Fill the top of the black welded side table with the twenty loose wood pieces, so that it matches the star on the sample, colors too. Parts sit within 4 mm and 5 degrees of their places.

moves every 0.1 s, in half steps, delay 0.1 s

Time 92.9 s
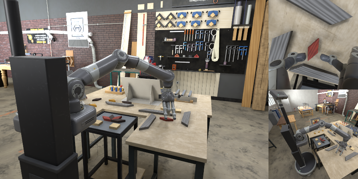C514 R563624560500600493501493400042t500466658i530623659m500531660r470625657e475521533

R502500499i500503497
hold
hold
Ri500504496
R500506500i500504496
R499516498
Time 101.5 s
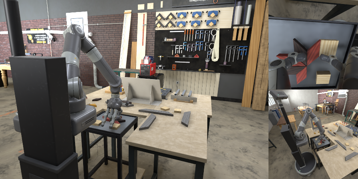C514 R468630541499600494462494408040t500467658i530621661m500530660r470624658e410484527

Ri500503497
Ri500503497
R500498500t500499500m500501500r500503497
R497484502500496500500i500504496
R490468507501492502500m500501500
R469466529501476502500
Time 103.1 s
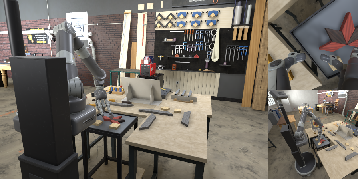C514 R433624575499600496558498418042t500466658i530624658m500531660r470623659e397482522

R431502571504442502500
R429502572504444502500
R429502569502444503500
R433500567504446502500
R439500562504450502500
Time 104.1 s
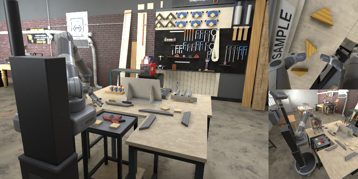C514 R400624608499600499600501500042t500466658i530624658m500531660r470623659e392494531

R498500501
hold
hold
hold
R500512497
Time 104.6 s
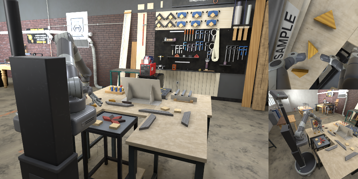C514 R399624609498600500600502503042t500466658i530624658m500531660r470623659e393494532

R500524497
R500530497
R500530497501500502500
R500524497
R502518499
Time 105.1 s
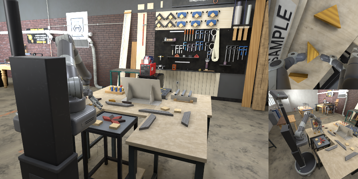C514 R399631608498600500600502503042t500466658i530624658m500531660r470623659e393497534

hold
hold
hold
R500500500
Rt500505500m500496500r500502498
Rt500506500m500495500
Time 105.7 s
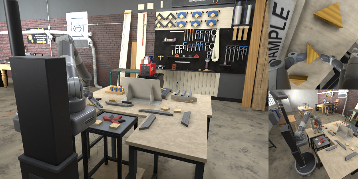C514 R399633609498600500600502503042t500466658i530624658m500531660r470623659e393498535

Rm500495500
Rt500499500m500499500
Rt500500499i500499501m500497498r500501499
Ri500496503r500499501
Rt500502499i500495504m500497499r500498502
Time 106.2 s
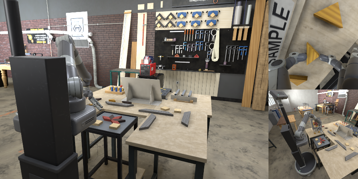C514 R399633609498600500600502503035t500469658i530624658m500528660r470621660e393498535

Ri500496504r500498502
Ri500493505r500498502
Ri500495504r500498502
Ri500499501m500497499
R503500500500498500500
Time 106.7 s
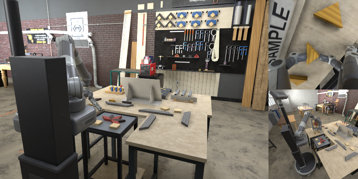C514 R399633609498600500600502503035t500469658i530612668m500527660r470618663e393498535

R514498502500490500500
R526498501500482500500
R534500502500478500500r500501499
R538500501500476500500
R537500502500474500500t500502500
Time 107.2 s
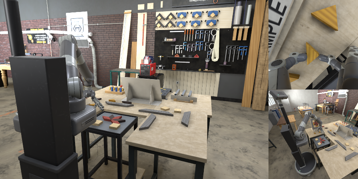C514 R405633609498600500599502517033t500470658i530617664m500526659r470615665e397498536

R537500502500476500500
R534500502500480500500
R528500501500482500500m500498500
R516502501t500502499
R506502501500498500500
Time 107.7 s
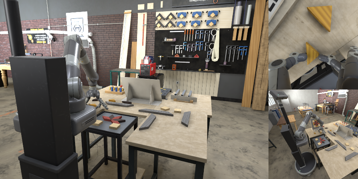C514 R414632609498600500593502537033t500470658i530617664m500526659r470613667e404497537

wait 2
Rt500501500m500499500r500502499
Rt500501500m500499500r500501500
Rt500498500m500502500
Rt500497500m500503500
Rt500496500m500504500
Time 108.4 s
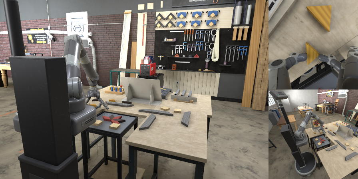C514 R414632609498600500593502537033t500470658i530617664m500526659r470614666e405497537

hold
Rt500499500i500503498r500505496
Ri500505496r500507494
Ri500506495m500501501r500506495
hold
Ri500504496r500505496
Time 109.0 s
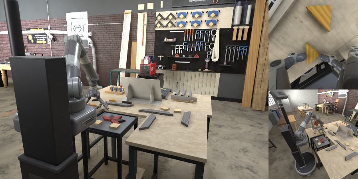C514 R414633610498600500593502537040t500466658i530620661m500530660r470614666e405497537

hold
Ri500503498r500505496
R500490500i500503497r500505496
R500476500i500503497r500505496
R499468498r500505496
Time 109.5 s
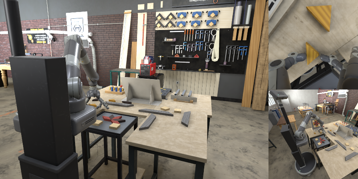C514 R414632610498600500593502537041t500466658i530623659m500531660r470618663e405497537

R502472499r500505496
R502482499
R500494500
Rr500502498
hold
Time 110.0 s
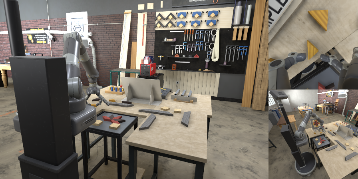C514 R414626609498600500593502537041t500466658i530624657m500531660r470623659e405493535

hold
R500482500500492500500m500501500
R500462500500480500500
R500452500500464500500
R500452500500448500500
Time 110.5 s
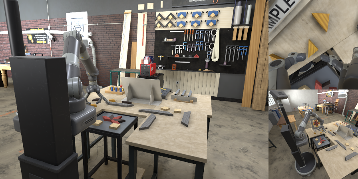C514 R414621609498600500588502547042t500466658i530624657m500531660r470623659e405491533

R501450502500438503500
R500450500500438503500
R500450500501438502500
R500450500501438502500
R500452500498438501500
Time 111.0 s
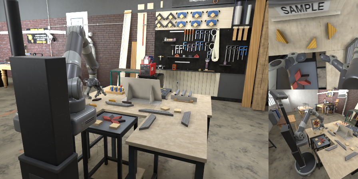C514 R414607610497600500546502589042t500466658i530624657m500531660r470623659e412484528

R500458500498438501500
R498468501501438502500
R501474502501438502500
R500484500501438502500
R498490501502438503500
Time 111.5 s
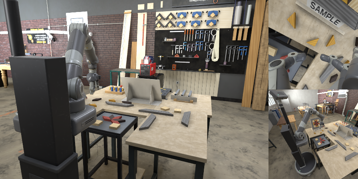C514 R414597610497600499487501599042t500466658i530624657m500531660r470623659e418480524

R500498500501438502500
R500504500501438502500
R498514501501438502500e512508509
R501520502501438502500e513510510
R500526500502438503500e517512512
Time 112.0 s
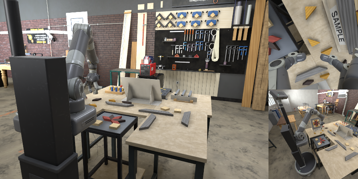C514 R413598610496600498432499573042t500466658i530624657m500531660r470623659e423481525

R501532502502438503500
R500538500502438503500
R500544500502438503500
R500548500504438502500
R500550500504438502500
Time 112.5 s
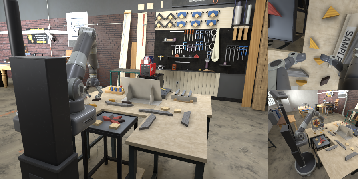C514 R413609610494600497402495520042t500466658i530624657m500531660r470623659e429486529

R498550501504440502500
R498548501504444502500
R500540500502452503500
R500530500502462503500
R502520499503476500500
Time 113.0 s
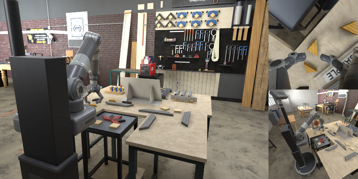C514 R413621610494600497406493466042t500466658i530624657m500531660r470623659e434493535

R499512498501486502500
R500506500501492502500
hold
hold
hold
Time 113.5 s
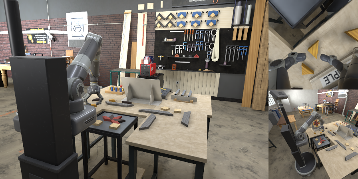C514 R413624610493600497410493457042t500466658i530624657m500531660r470623659e436495536

hold
R502512499
R500524497499502498500
R500530497
R500530500
R500526500
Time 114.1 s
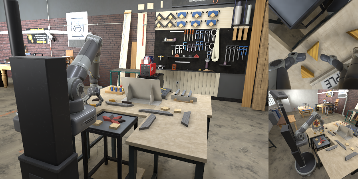C514 R413628610494600496410493458042t500466658i530624657m500531660r470623659e436497538

R500518500
R500510500
hold
hold
R500498497t500505500m500496500r500502498
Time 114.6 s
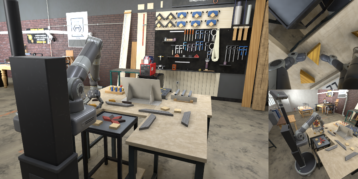C514 R413633610494600497410493458042t500466658i530624657m500531660r470623659e436500539

R500498497503498500500t500506500m500495500
Rm500495500
Rt500504500m500495500
Rt500499500m500498499r500502498
R500498500t500499499i500495505m500497498r500499501
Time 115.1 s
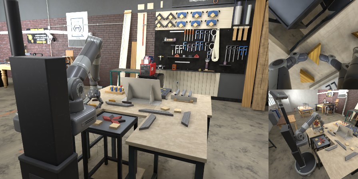C514 R413632610494600498410494457033t500471658i530624657m500528661r470622659e436499539

R501496502t500501499i500493506m500496498r500498502
R501494502i500493506r500497502
R500490500i500495504r500497502
R500486500i500496503r500498502
R500476500i500497502r500495504
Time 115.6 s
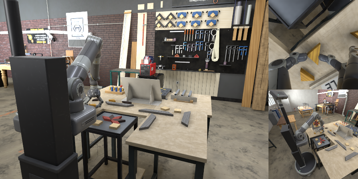C514 R414631610494600498410494457033t500470658i530617664m500526660r470618663e436498538

R500466500t500502499i500497502
R502460499i500497502r500498502
R502460499
R500468500i500497502
R500478500r500501499
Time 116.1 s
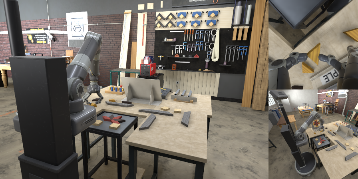C514 R414621610494600498410494457032t500470658i530612667m500526660r470615665e436493535

hold
R500498500
Rr500499501
hold
R502500496
R508500481499508498500m500498500r500502498
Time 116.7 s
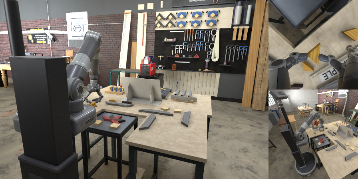C514 R414619610494600498410494457032t500470658i530611668m500526660r470615665e436492534

R519498463499518498500i500501499
R531498436500530500500i500502499r500503497
R543500414502540499500i500503498r500505496
R551500406500542497500
R550498404499544498500
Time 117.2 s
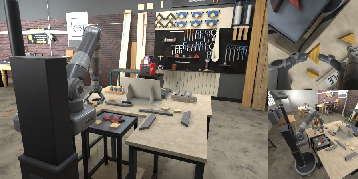C514 R421619596495600499403495478032t500471658i530613667m500526660r470613667e438483525

R550500404499544498500i500501499
R547500404499544498500i500501499
R547502406500542500500r500504497
R544506413500540500500i500501499
R537516429499532498500
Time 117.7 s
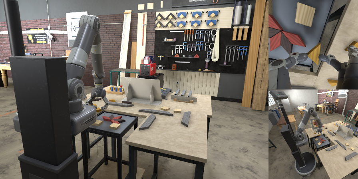C514 R434619570496600502402496520032t500471658i530614665m500526660r470616665e439471509

R525526451499522498500
R513528475499512498500
R504524492
R500514500
hold
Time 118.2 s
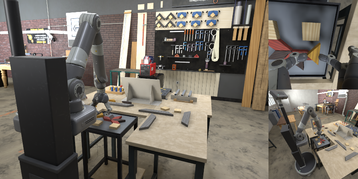C514 R440626558497600503408496539032t500471658i530615665m500526660r470619662e440470508

R500498500
hold
hold
hold
hold
R502502499501500502500
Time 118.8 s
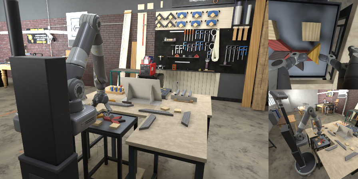C514 R440626558497600502408497538032t500471658i530615665m500526660r470619662e439471508

R502506499
R502510499
R502510499
R500510500
R500512500
